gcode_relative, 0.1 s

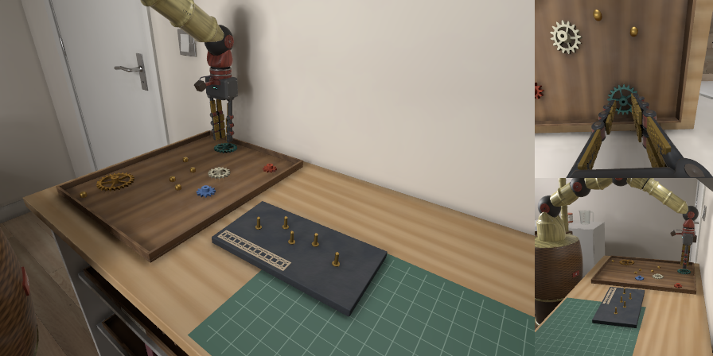R 776 253 897, -1 0 -100, -29 96 0, 32. Camera 316 -639 1277, 51 72 -48, 82 -57 0

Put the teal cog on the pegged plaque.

G91 G1 X0.5 Y0.1 Z-6.0
